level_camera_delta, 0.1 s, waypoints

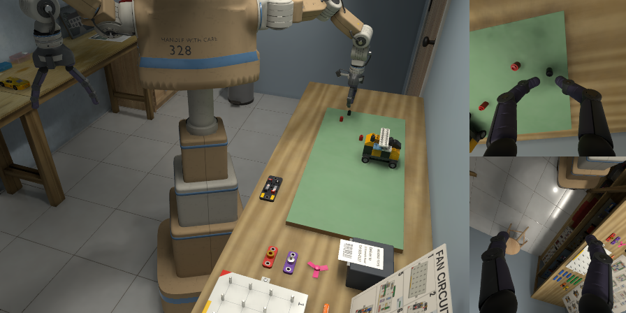R -432 456 910, 0 100 0, 99 0 16, 126, tips 0 -74 146, 0 74 147. L 522 809 1601, -1 100 0, 46 1 89, 25, tips 0 21 146, 0 -21 147. Base. Camera 892, 0 57 82, 100 0 0

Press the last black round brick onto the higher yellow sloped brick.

R499501499500500500500 L500508500501499499500t500500500i500500500 B501500501
